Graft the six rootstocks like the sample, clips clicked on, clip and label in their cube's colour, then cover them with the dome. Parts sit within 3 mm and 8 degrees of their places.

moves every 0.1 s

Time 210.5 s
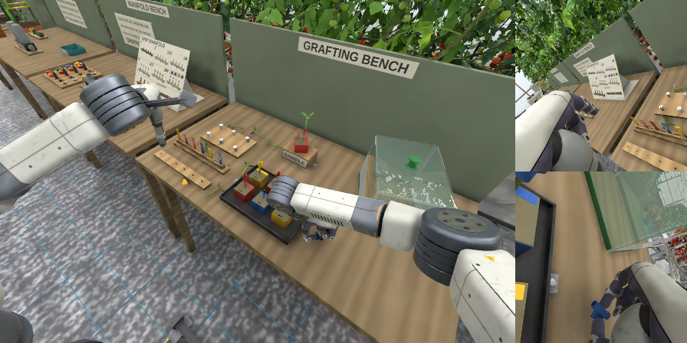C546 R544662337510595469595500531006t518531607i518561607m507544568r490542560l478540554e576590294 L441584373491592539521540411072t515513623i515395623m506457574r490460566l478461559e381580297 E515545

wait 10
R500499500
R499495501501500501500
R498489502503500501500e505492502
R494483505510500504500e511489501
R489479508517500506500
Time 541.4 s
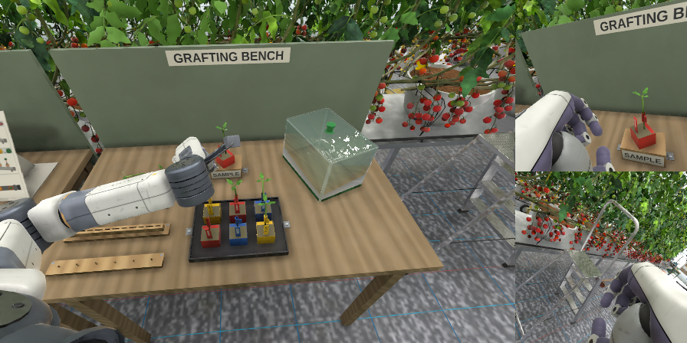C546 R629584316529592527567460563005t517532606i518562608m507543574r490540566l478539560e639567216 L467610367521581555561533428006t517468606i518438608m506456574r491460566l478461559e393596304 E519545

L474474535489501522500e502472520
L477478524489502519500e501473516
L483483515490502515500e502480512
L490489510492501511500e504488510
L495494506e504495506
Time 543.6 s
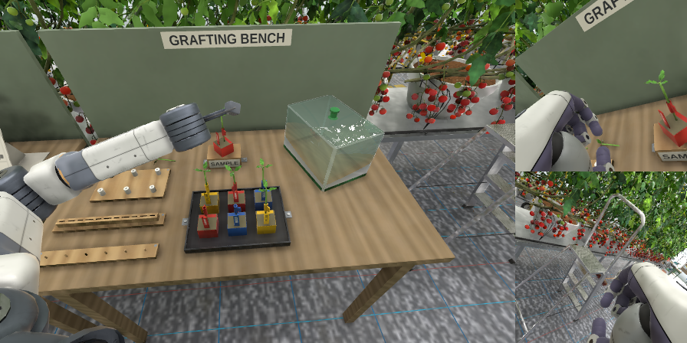C546 R628584317529592527567460563005t517532606i518562608m507543574r490540566l478539560e639567217 L456600379494592538548536420006t517468606i518438608m506456574r491460566l478461559e395585312 E519545

hold
L499497501
L497494503499501500500
L491494507497502502500
L484500512494503504500
L473511521490505506500
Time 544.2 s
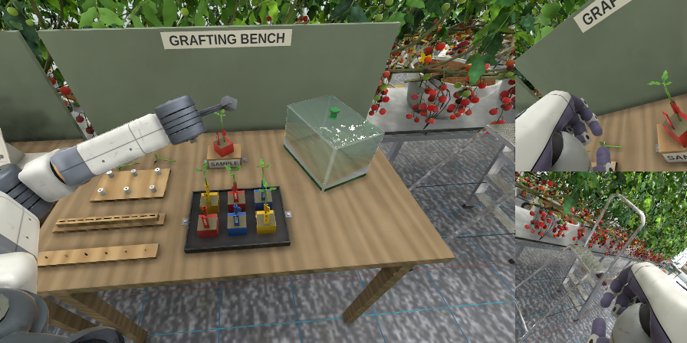C546 R628584316529592527567460563005t517532606i518562608m507543574r490540566l478539560e639567217 L453599382493593535545534418006t517468606i518438608m506456574r491460566l478461559e393583312 E519545

L464522528488506508500
L457531532487507508500
L454536534487507508500
L453539535487507508500
L453541535488507509500e500499500
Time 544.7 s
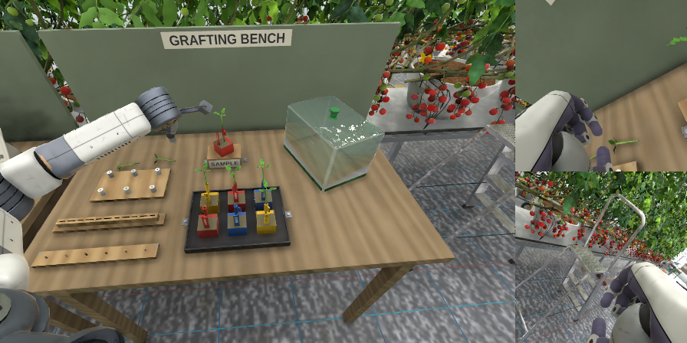C546 R628584316529592527567460563005t517532606i518562608m507543574r490540566l478539560e639567216 L433613396483597515532520408006t517468606i518438608m506456574r491460566l478461559e389581308 E519545

L455542534488507509500e505500505
L456543533488506508500
L460544531488506508500
L465543527489506508500
L475537520491505506500
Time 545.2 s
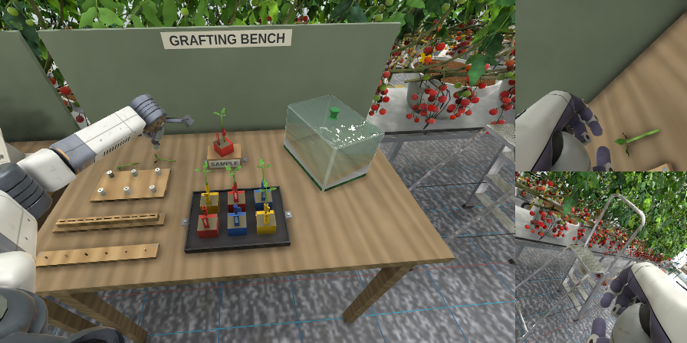C546 R628584316529592527567460563005t517532606i518562608m507543574r490540566l478539560e639567216 L414631409472596499522506403006t517468606i518438608m506456574r491460566l478461559e395583312 E519545

L484531512494504505500
L492523506
L497517503
L499509501
hold
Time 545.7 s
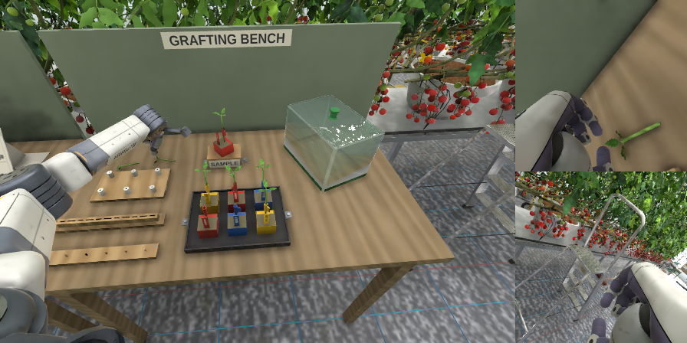C546 R628584316529592527567460563005t517532606i518562608m507543574r490540566l478539560e639567216 L408643413467594494517500402006t517468606i518438608m506456574r491460566l478461559e399586315 E519545

hold
hold
hold
L503504501
L505508502
L507512502
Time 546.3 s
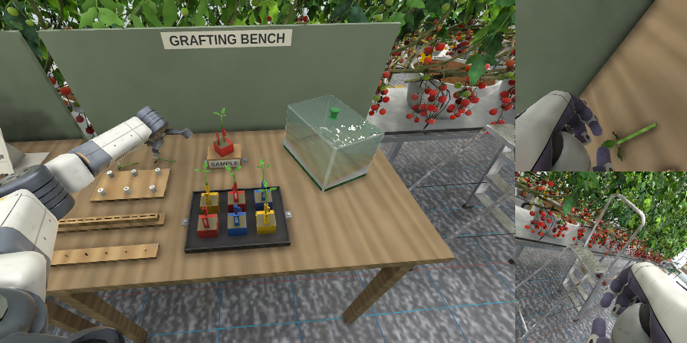C546 R628584316529592527567460563005t517532606i518562608m507543574r490540566l478539560e639567216 L409645414467594494517500402006t517468606i518438608m506456574r491460566l478461559e400587315 E519545

L506513502
L505514502
L504514502
L502514501
L501513500
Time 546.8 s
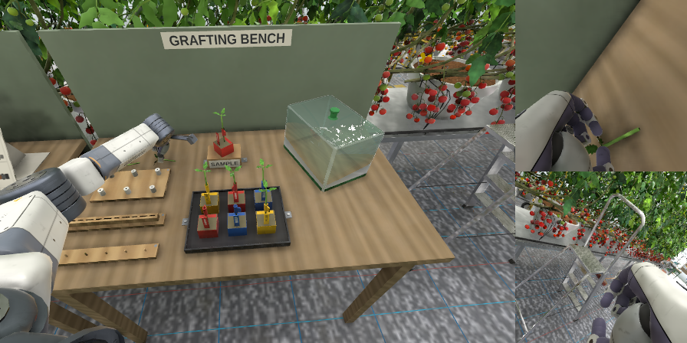C546 R628584316529592527567460563005t517532606i518562608m507543574r490540566l478539560e639567216 L411651415467594494517500402006t517468606i518438608m506456574r491460566l478461559e404590316 E519545

L500512500
L500510500
L499507500
L500505500
hold
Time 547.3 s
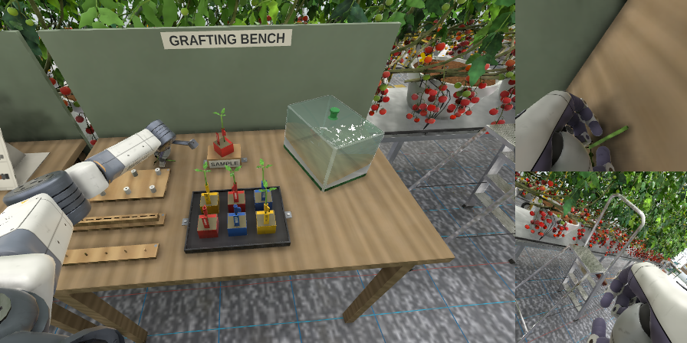C546 R628584316529592527567460563005t517532606i518562608m507543574r490540566l478539560e639567216 L411656415467594494517500402006t517468606i518438608m506456574r491460566l478461559e405591316 E519545

hold
hold
Lt500496500i500505500
hold
Lt500496500i500505500
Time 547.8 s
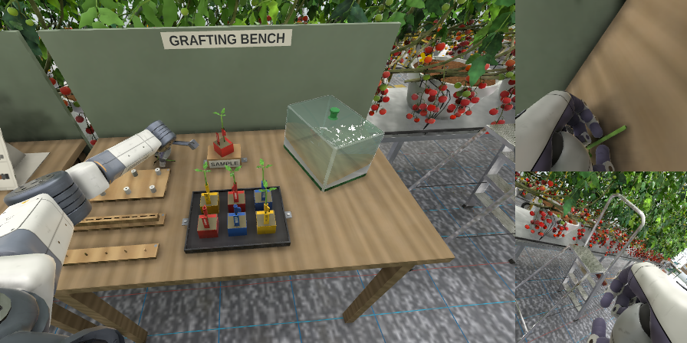C546 R628584316529592527567460563005t517532606i518562608m507543574r490540566l478539560e639567216 L411656415467594494517500402002t517465606i518441608m506456574r491460566l478461559e405592316 E519545

Li501505500
Li501505500
Lt500499500i501505500
Lt500501499i500502499m500500499
Lt500500499i500502498m500500497r499500498l501500498
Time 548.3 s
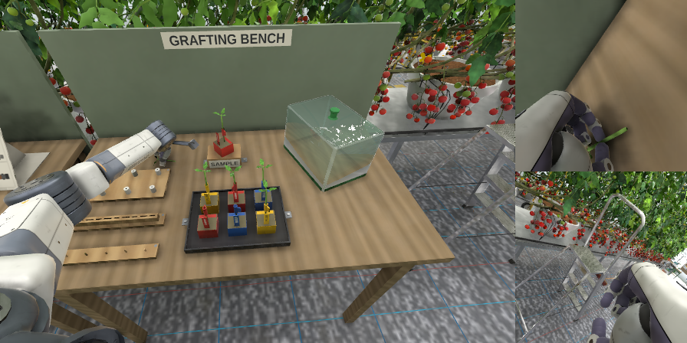C546 R628584316529592527567460563005t517532606i518562608m507543574r490540566l478539560e639567216 L411656415467594494517500402000t517463607i519447609m506456574r491460566l478461559e405592316 E519545

Lt500497498i500503498r500500497
Lm500500497l501500497
L500499500m500500497r500500497l500499498
L500497500t501498500m500500497
L500495500r499499498l500499499
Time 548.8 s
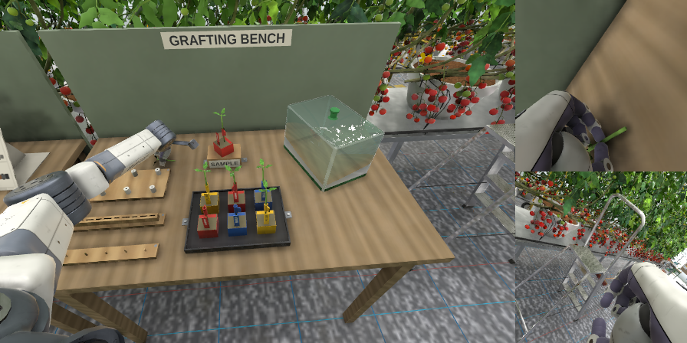C546 R628584316529592527567460563005t517532606i518562608m507543574r490540566l478539560e639567216 L411655415467594494517500402000t517463606i519448608m506456569r490460562l479460556e405591316 E519545

L500493500
L500491500
L499487500
L499485500
L500485500
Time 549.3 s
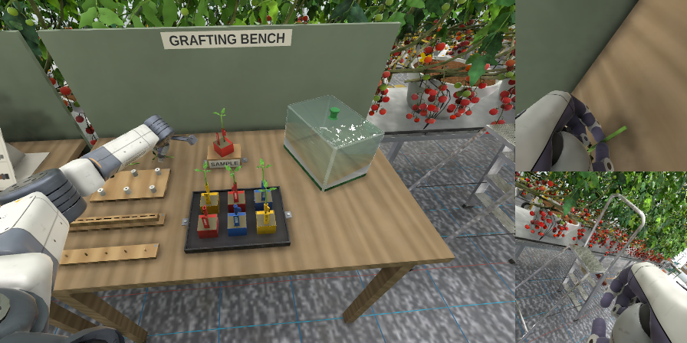C546 R628584316529592527567460563005t517532606i518562608m507543574r490540566l478539560e639567216 L411650415467594494517500402000t518463606i519448608m506456569r490459561l479459555e403590316 E519545

L500488500
L500492500
L500497500
hold
hold
L500493498
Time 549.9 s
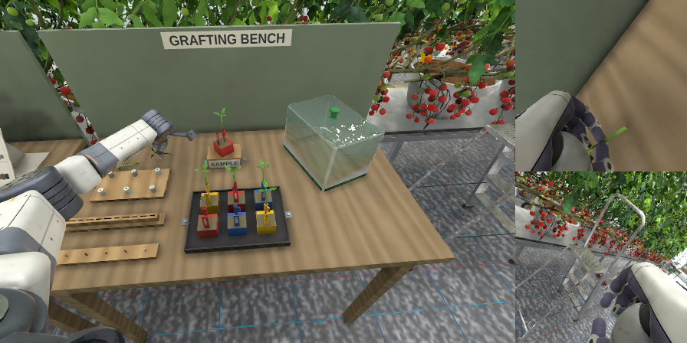C546 R628584316529592527567460563005t517532606i518562608m507543574r490540566l478539560e639567216 L411647415467594494517500402000t518463606i519448608m506456569r490459561l479459555e402589316 E519545

L502484495499501501500e492491498
L505469485498503501500e483485495
L509460473496505501500e475481489
L513457459495505501500
R500500499 L517460448494506502500
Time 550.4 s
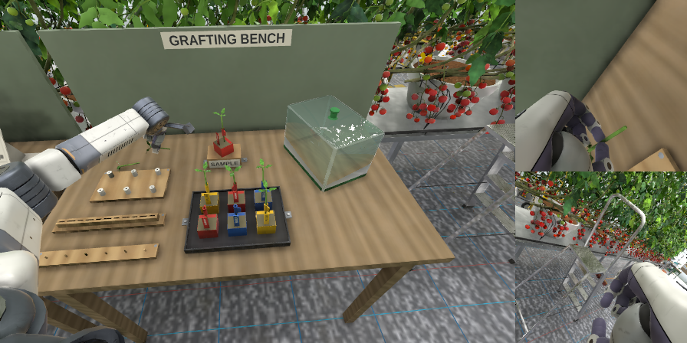C546 R628584316529592527567460563005t517532606i518562608m507543574r490540566l478539560e639567216 L414633405465593492512496401000t518463606i519448608m506456569r490459561l479459555e393582312 E519545

L519469440495505502500
L520478435496504501500
L521489433
L522498431499500500500
L522509432500499500500
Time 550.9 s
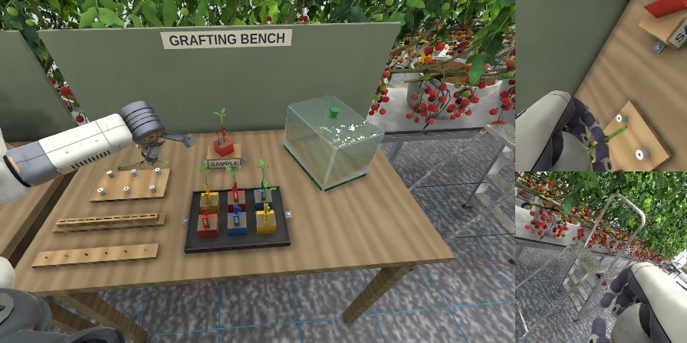C546 R628584316529592527567460563005t517532606i518562608m507543574r490540566l478539560e639567216 L423623375463592491507493401000t518463606i519448608m506456569r490459561l479459555e380575300 E519545

L522518433501498499500
L521528437502496499500
L519536441503495499500
L516544449504494499500e502514497
L514548457504494499500
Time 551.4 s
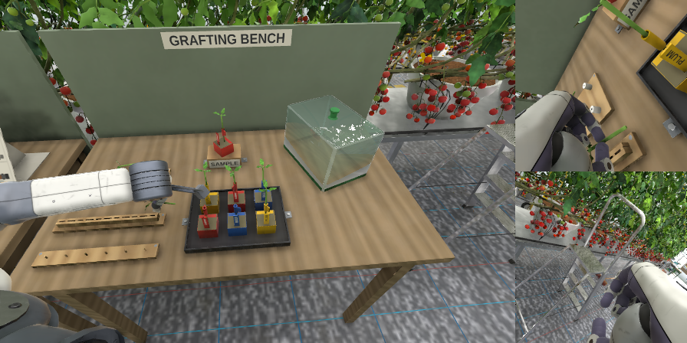C546 R628584316529592527567460563005t517532606i518562608m507543574r490540566l478539560e639567216 L432634349464593493512497401000t518463606i519448608m506456569r490459561l479459555e377576294 E519545

L510547469503495500500
L507540480502496500500
L503530490
L501520495t500498499i500501500
L500510498
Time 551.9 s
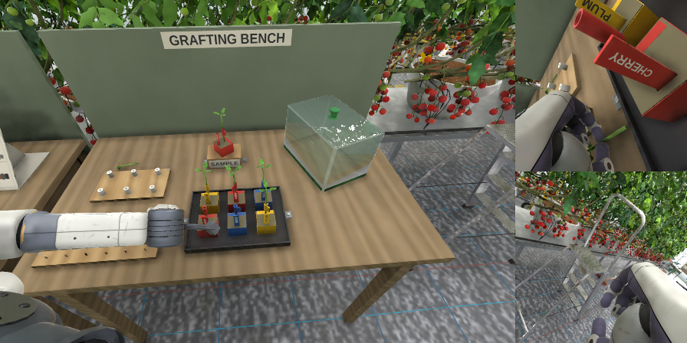C546 R628584316529592527567460563005t517532606i518562608m507543574r490540566l478539560e639567216 L436654337465593495518501402000t518463606i519447608m506456569r490459561l479459555e380585294 E519545

hold
hold
Lt500497499i501503499
L500500501
Lt500499499i500501499
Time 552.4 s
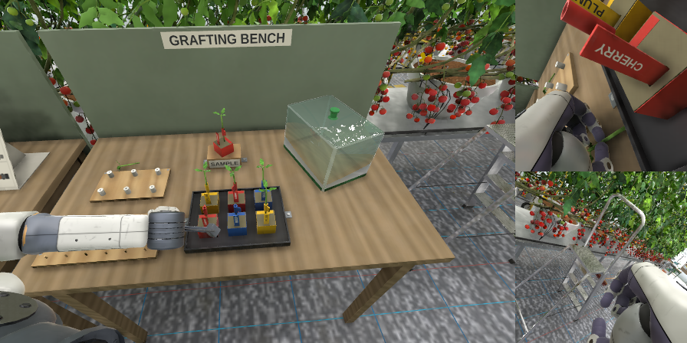C546 R628584316529592527567460563005t517532606i518562608m507543574r490540566l478539560e639567216 L436655337465593494518501402000t517463606i519447609m506456569r490459561l479459555e380585294 E519545

Lt500501500i499500500
Lt500503500i499497500
Lt500505501i499495500
Lt500509501i498488499m500500502r500500501l500500501
Lt500506500i499490499m500501503r500500502l500501502
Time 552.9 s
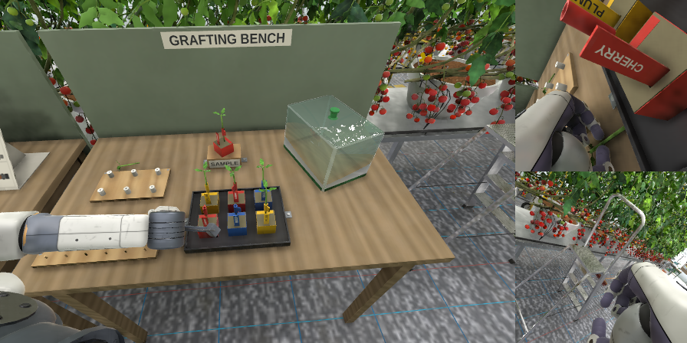C546 R628584316529592527567460563005t517532606i518562608m507543574r490540566l478539560e639567216 L436655337465593494518501402002t517467607i518444608m506456569r490459561l479459555e380586294 E519545

Lt500502499m500501503l500502503
Li500499500m500500502r500500502l501501503
Lm500500503r500500502
Lr500500502
L500493500r500500502l500500501
L500481500
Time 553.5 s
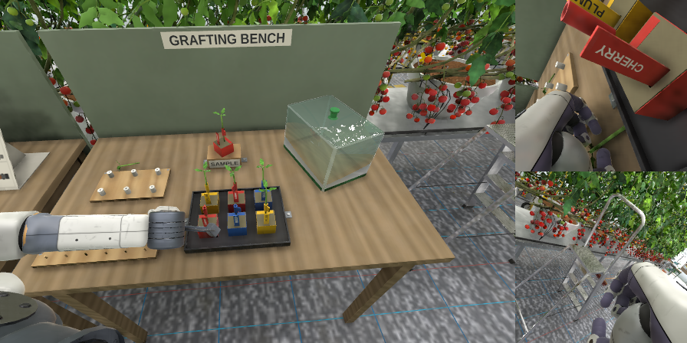C546 R628584316529592527567460563005t517532606i518562608m507543574r490540566l478539560e639567216 L436655337465593494518501402009t517470606i518436608m506457574r490459565l479461559e380585294 E519545

L500466500
L500455500499501501500
L498455499493505505500
L495466497483512510500
L490479494475519514500
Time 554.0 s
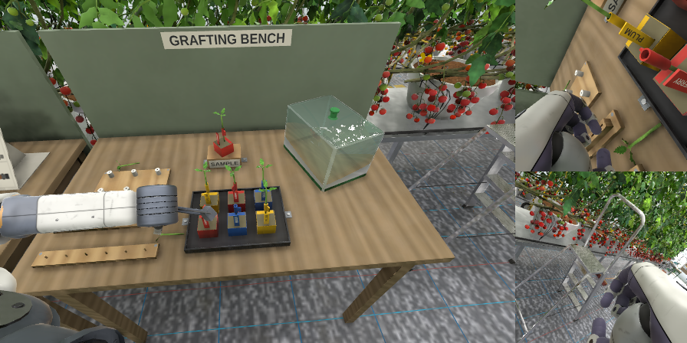C545 R628584316529592527567460563005t517532606i518562608m507543574r490540566l478539560e639567217 L435636336459590489512493401009t517470606i518436608m506457574r490459566l478461560e378578295 E519545

L486489490471522515500
L484494488470524514500
L483497487469526512500
L485499489468527510500
L488501491468528507500
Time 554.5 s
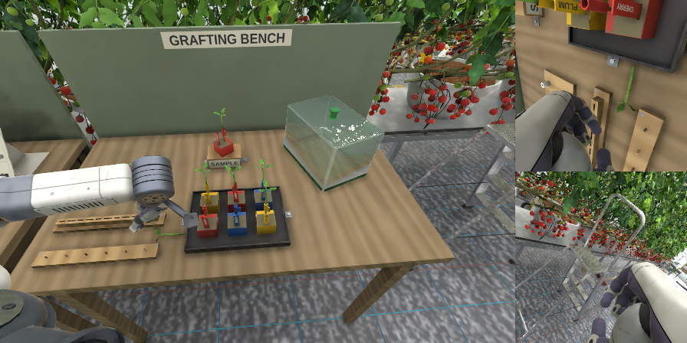C546 R628584316529592527567460563005t517532606i518562608m507543574r490540566l478539560e639567216 L427632330432568471481446418009t517470606i518436608m506457574r490459566l478461560e377574296 E519545

L491502494468529504500
L493503495468530501500e503498505
L495504496469530498500e504498506
L497504497470530495500
L499504499471531492500
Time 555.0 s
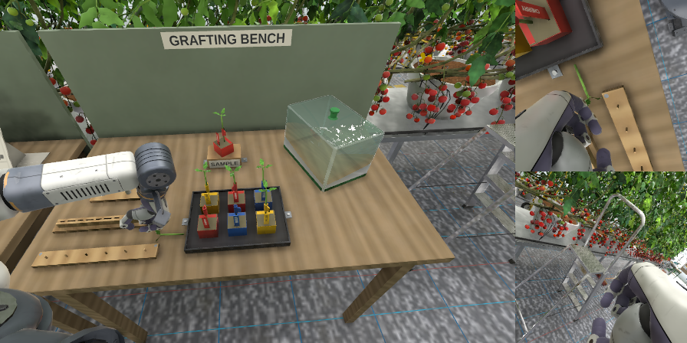C546 R628584316529592527567460563005t517532606i518562608m507543574r490540566l478539560e639567216 L423633328418553477453416472009t517470606i518436608m506457574r490459566l478461560e379574298 E519545

L501503501471532489500
L503503502473531486500
L505503503474531484500
L507503505477531481500
L510504506479531478500
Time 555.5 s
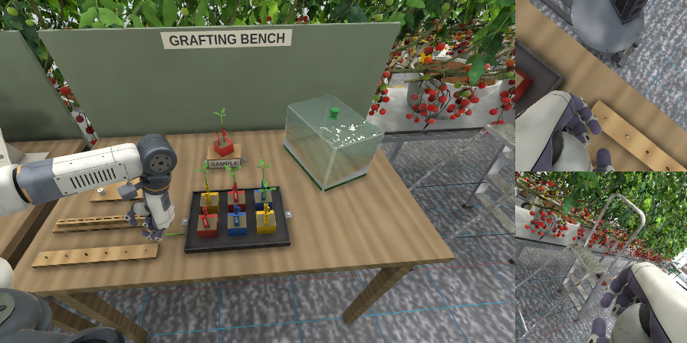C546 R628584316529592527567460563005t517532606i518562608m507543574r490540566l478539560e639567216 L425635329425565494438431537009t517470606i518436608m506457574r490459566l478461560e381576300 E519545

L512504507481530476500
L514504507483529474500
L517504509485528472500
L521505511488528470500
L523507511491526469500
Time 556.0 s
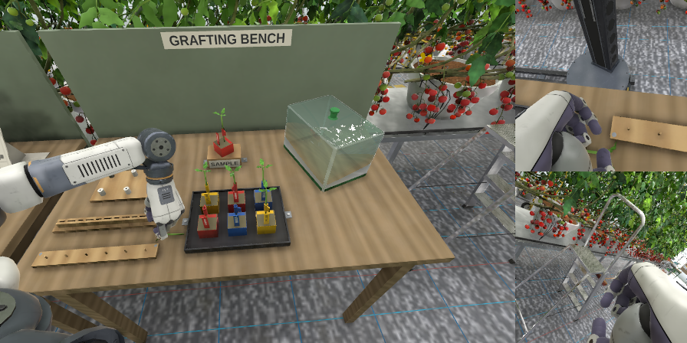C546 R628584316529592527567460563005t517532606i518562608m507543574r490540566l478539560e639567216 L434638334459591501446474580009t517470606i518436608m506457574r490459566l478461560e384579303 E519545

L523507512493525468500
L519508510496522471500
L513508507498518475500
L507509504499512482500
L503508502500506490500
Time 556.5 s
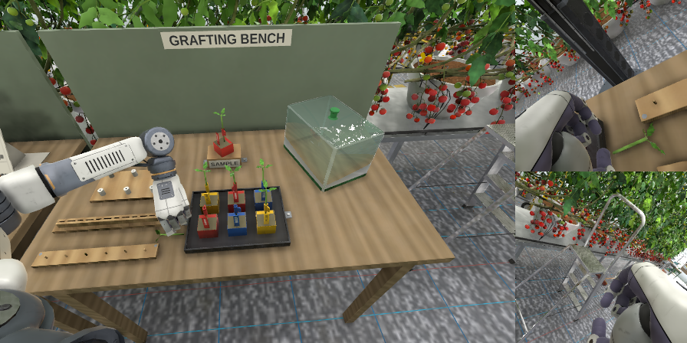C546 R628584316529592527567460563005t517532606i518562608m507543574r490540566l478539560e639567216 L443642338503600501470500595009t517470606i518436608m506457574r490459566l478461560e386583303 E519545

L501507500
hold
hold
hold
L496503499500503499500t500499501
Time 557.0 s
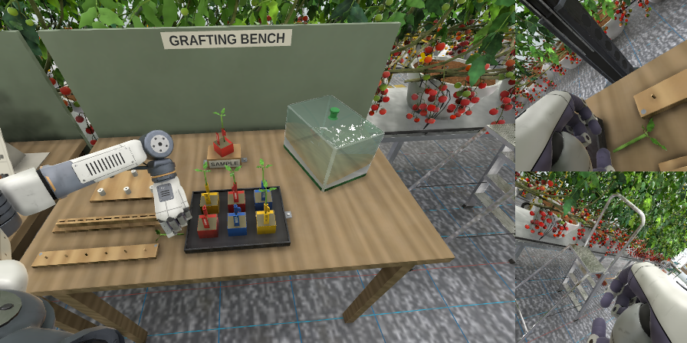C546 R628584316529592527567460563005t517532606i518562608m507543574r490540566l478539560e639567216 L444644338506600501472500596009t517470606i518436608m506457574r490459566l478461560e386583303 E519545

L494507498501506498500t500498500i500503499m500500499r500500499l500500499
L492512497501508497500t500498500i500503500m500499500r500501500l501500500
L493514497501508497500t500498499i500502499m500500499r500500499l501500499
L494515498501506497500t501500500i500500501m500500501r500500501l500500501
L496515499501505498500t500499499i500502499m500500499r500500499l500500499
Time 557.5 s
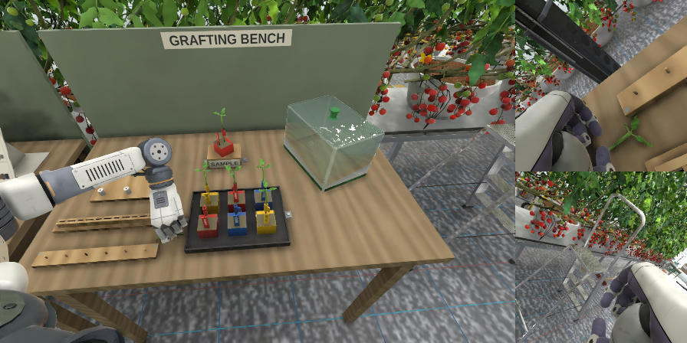C546 R628584316529592527567460563005t517532606i518562608m507543574r490540566l478539560e639567216 L441650337511599502483500599006t518468606i518438608m507457574r490460566l479461559e385584302 E519545

L498515499t500501500i500500501m500500501r500500501l500500501
L499515499t500500501
L500513500t500500501
L500511500
L501507500e502500502
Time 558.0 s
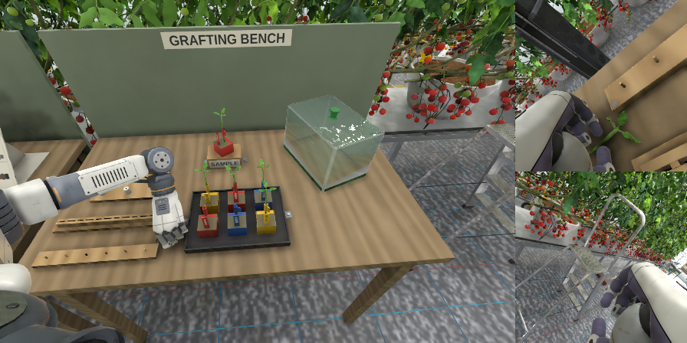C546 R628584316529592527567460563005t517532606i518562608m507543574r490540566l478539560e639567216 L440656337511599502485500599006t518468606i518438608m507457574r490460566l479461560e386586302 E519545

L500505500i500500499
hold
L500502500
hold
Li500500501
hold
Lt500495500i500504501
hold
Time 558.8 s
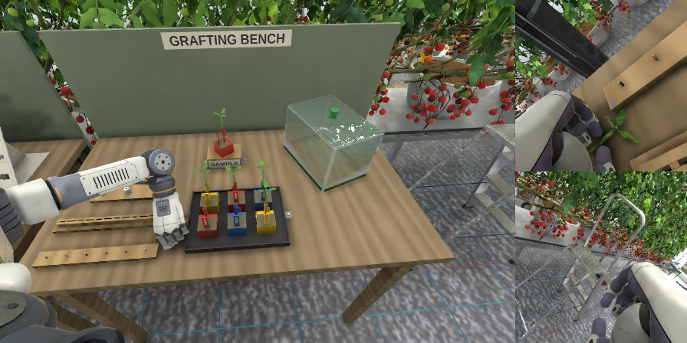C545 R628584316529592527567460563005t517532606i518562608m507543574r490540566l478539560e639567216 L441657337511599502485500599004t518467606i518439607m507457574r490460566l479461560e386586302 E519545

Li501504501
Li501505500
Lt500499500
Lt500504500i500505500
Li500504501
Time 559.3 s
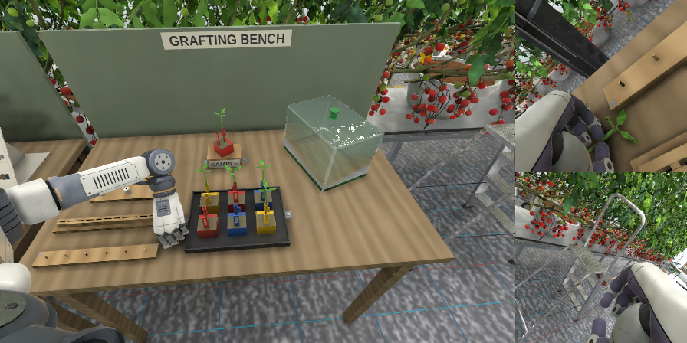C545 R628584316529592527567460563005t517532606i518562608m507543574r490540566l478539560e639567216 L441657337511599502485500599000t518464606i519445607m507457574r490460566l479461560e386586302 E519545

Lt500502500i500502501
Lt500497499i500500499m500500499r500500499l500500499
Lt500496499i500500499m500500497r500500497l501500497
L499501501t500496499i500501499
Li500501500m500500497r500500497l501500497
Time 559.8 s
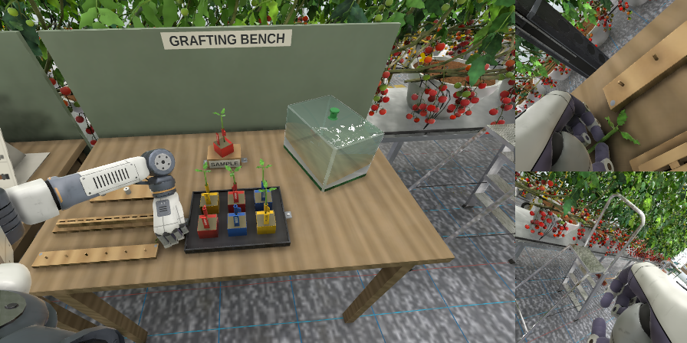C546 R628584316529592527567460563005t517532606i518562608m507543574r490540566l478539560e639567216 L441657336511599502485500599000t518463606i519447607m507457572r490460564l479461558e386586302 E519545

L500498501m500500497r500500497l500499498
L500497500r500499498
L500495500i500502500l500499499
L500492500m500500499r500499499
L500489500
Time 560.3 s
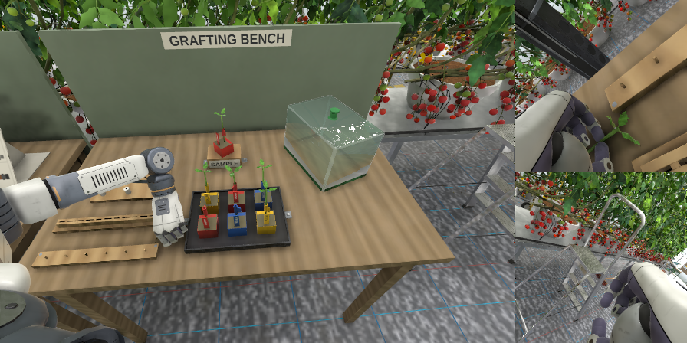C546 R628584316529592527567460563005t517532606i518562608m507543574r490540566l478539560e639567216 L440655337511599502485500599000t518463606i519447608m507457569r490459561l479460555e386585302 E519545

L500486500
L500485500
L500486500
L500490500
L500495500
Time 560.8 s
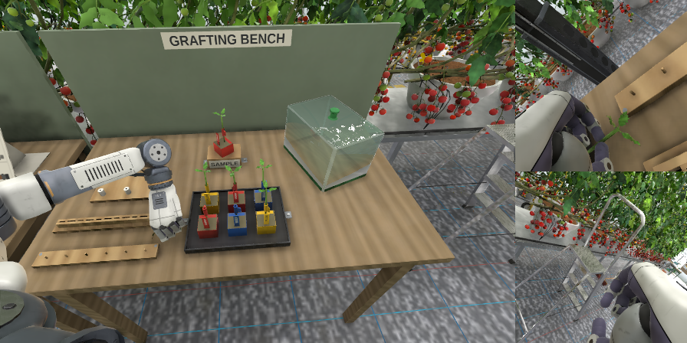C546 R628584316529592527567460563005t517532606i518562608m507543574r490540566l478539560e639567216 L440649337511599502485500599000t518463606i519447608m507457569r490459561l479460555e385583302 E519545

hold
hold
L501493500500499500500
L503485500500497500500
L512473498500488500500
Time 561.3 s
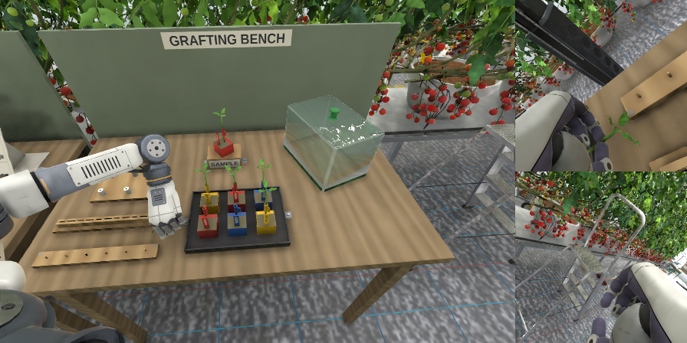C546 R628584316529592527567460563005t517532606i518562608m507543574r490540566l478539560e639567216 L441645337511599502482500598000t518463606i519447608m507457569r490459561l479460555e384582302 E519545

L524465496499479501500
L538459492498472501500i500503499
L547458489496469500500
L550459487494466498500
L548460488491464497500e497491500
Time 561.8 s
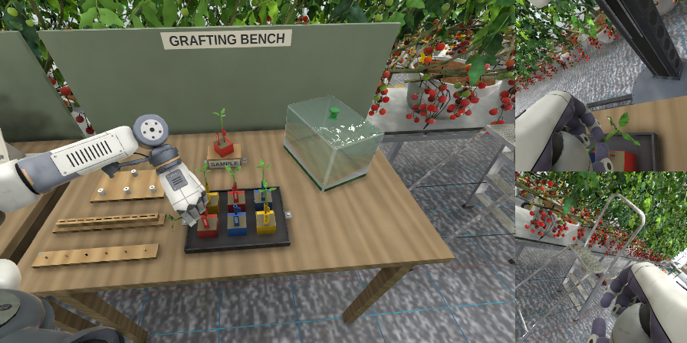C546 R628584316529592527567460563005t517532606i518562608m507543574r490540566l478539560e639567216 L458628333509600503443503582000t517463606i519448608m507457568r490459561l479460555e382579301 E519545

L545463488488462496500
L541467490486462495500
L538471492483463494500
L534474494482463493500
L530478497480463492500
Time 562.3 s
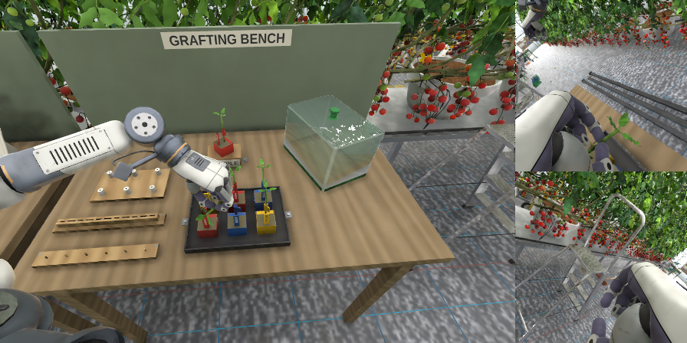C546 R628584316529592527567460563005t517532606i518562608m507543574r490540566l478539560e639567216 L480611327521597485406524525000t517463606i519448608m507457568r490459561l479460555e380575300 E519545

L526482498479464491500
L521486501478465490500
L516489503477466489500
L511492506476467488500
L506495508476468487500
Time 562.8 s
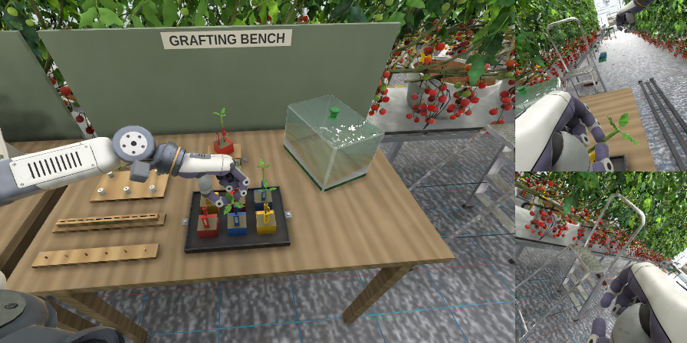C546 R628584316529592527567460563005t517532606i518562608m507543574r490540566l478539560e639567216 L489604328550582470416536460000t517463606i519448608m507457568r490459561l479460555e375571293 E519545

L501498510476469486500
L496501510477471486500
L494503509483478490500
L495503506489486494500
L496502504494492496500
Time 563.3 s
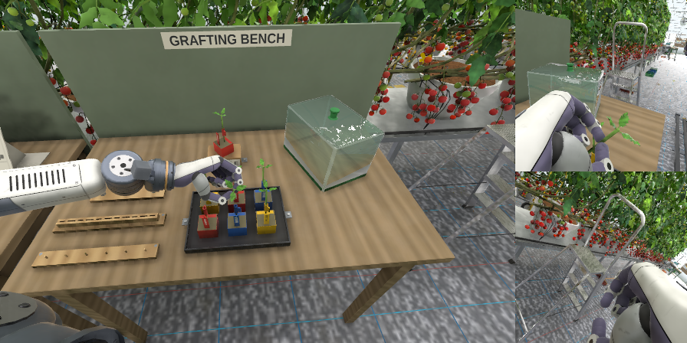C546 R628584316529592527567460563005t517532606i518562608m507543574r490540566l478539560e639567216 L489604332573562472444531423000t517463606i519448608m507457568r490459561l479460555e371566287 E519545

L496502503495494496500
L496502503495494496500
R500500500 L496502503495493496500
L496502503495493496500
L497502503495493496500
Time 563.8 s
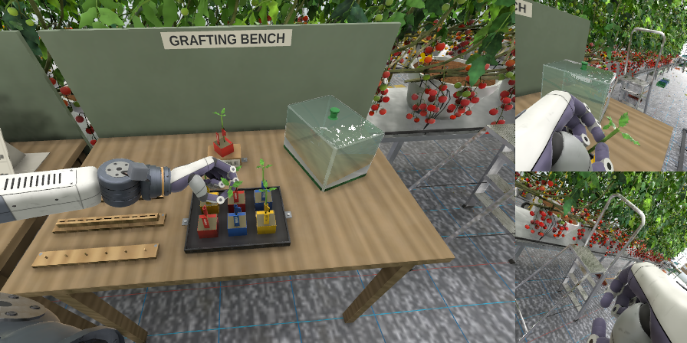C546 R629584316529592527567460563005t517532606i518562608m507543574r490540566l478539560e639567216 L487604334580555475455527415000t517463606i519448608m507457568r490459561l479460555e370564285 E519545

L496503503495494496500
L495503503495494496500
L492504504495494496500
L490504504495494496500
L490504504496494496500
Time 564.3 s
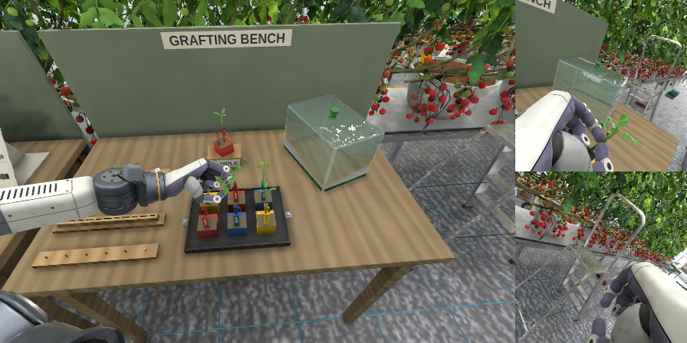C546 R629584316529592527567460563005t517532606i518562608m507543574r490540566l478539560e639567216 L484606335585548479465523409000t517463606i519448608m507457568r490459561l479460555e369568280 E519545

L490504504496494496500
L490504504495494496500
L490504504495494496500
L490503504495494497500
L491503504496494497500
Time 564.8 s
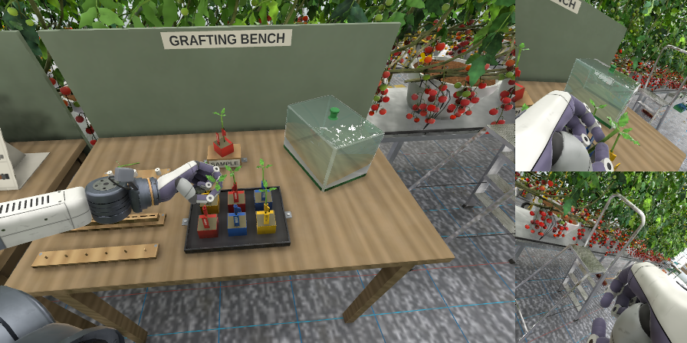C546 R629584316529592527567460563005t517532606i518562608m507543574r490540566l478539560e639567216 L479607338590541485476517405000t517463606i519448608m507457568r490459561l479460555e367573274 E519545

L486507505493491494500
L475515507488484488500e502538459
L469522508485479484500e507549448
L475525505486480484500e512549451
L486523502490486488500e514538466
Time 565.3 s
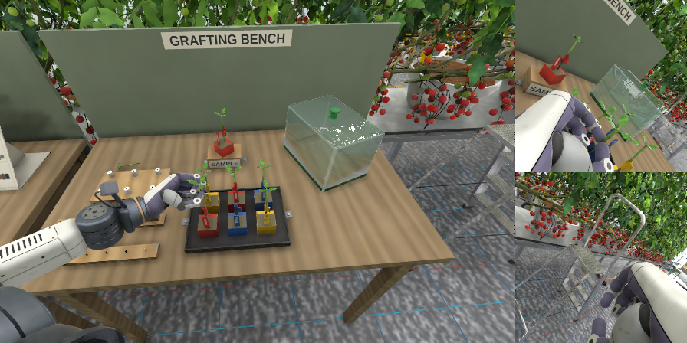C545 R629584316529592527567460563005t517532606i518562608m507543574r490540566l478539560e639567216 L470613341597523502501502400000t517463606i519448608m507457568r490459561l479460555e369589256 E519545

L495520501495492494500e512527480
L500514501e507515492
Le503507498
L500502500
hold
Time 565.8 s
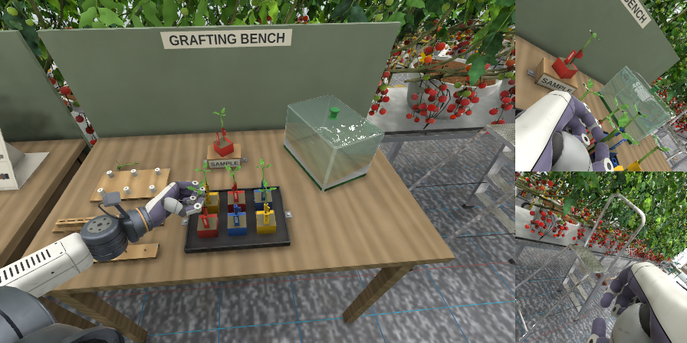C546 R629584316529592527567460563005t517532606i518562608m507543574r490540566l478539560e639567216 L468619341598518508508498400000t517463606i519448608m507457568r490459561l479460555e373597251 E519545

hold
L499501501500500501500
L497503502500500502500
hold
L499502501
